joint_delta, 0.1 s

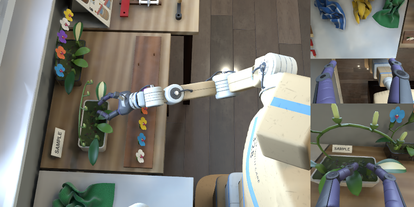R joints 23 17 -18 86 1 -44 113, 627 -303 100, 88 -4 -47, -3 -100 2, 19, tips 0 -17 146, 0 18 147. L joints 141 6 -147 59 -84 65 -151, 453 281 387, 0 0 -100, 0 -100 0, 126, tips 0 75 146, 0 -74 147. Torso joints 495. Base. Camera 322 420 1664, 6 -43 -90, -100 -3 -5

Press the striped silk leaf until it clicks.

R513477477526533455485501t500501500i500501501 L505504506506497495502500 B500500500
